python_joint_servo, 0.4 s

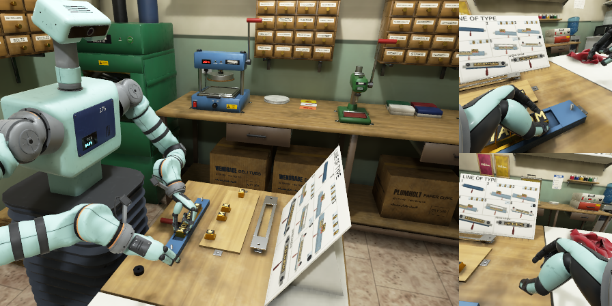R joints 10 75 -25 131 46 -50 109, 423 -246 100, 20 59 -79, 95 -31 0, 22, tips 13 15 105, 13 64 105, 5 37 62. L joints 30 24 -56 118 28 -75 112, 378 -63 33, -1 -64 -77, -100 -1 2, 11, tips 13 -22 105, 13 -53 106, 6 -38 53. Torso joints 293. Base. Camera 705 -784 631, -23 89 -40, 97 25 1
right.servo_j([0.178, 1.308, -0.436, 2.293, 0.811, -0.875, 1.903])
right.gripper.move(0.022)
right.move_thumb(0.013, 0.015, 0.105)
right.move_index(0.013, 0.064, 0.105)
right.move_middle(0.005, 0.037, 0.062)
left.servo_j([0.519, 0.415, -0.985, 2.054, 0.482, -1.312, 1.962])
left.gripper.move(0.011)
left.move_thumb(0.013, -0.022, 0.105)
left.move_index(0.013, -0.053, 0.106)
left.move_middle(0.006, -0.038, 0.053)
torso.move(0.293)
base.move(0.000, 0.000, 0.000)

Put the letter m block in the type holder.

right.servo_j([0.179, 1.308, -0.436, 2.292, 0.812, -0.875, 1.903])
right.move_index(0.013, 0.063, 0.105)
right.move_middle(0.005, 0.036, 0.062)
left.servo_j([0.518, 0.418, -0.986, 2.052, 0.480, -1.306, 1.960])
left.gripper.move(0.010)
left.move_thumb(0.012, -0.021, 0.105)
left.move_middle(0.006, -0.037, 0.053)
